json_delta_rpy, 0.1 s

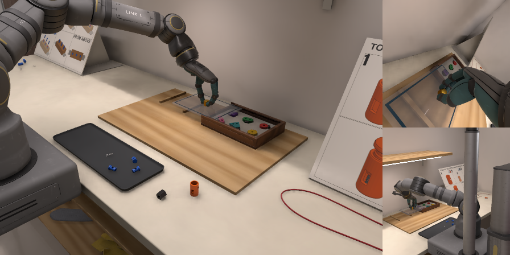R 590 -54 806, 2 -2 -100, 12 -99 2, 8, tips 13 29 104, 20 49 105, 6 50 105. Base. Camera -45 -607 1165, 64 61 -47, 70 -72 1

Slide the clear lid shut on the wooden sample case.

{"arm": {"position": {"x": -0.3, "y": -16.0, "z": -0.1}, "grip": 0.00}}
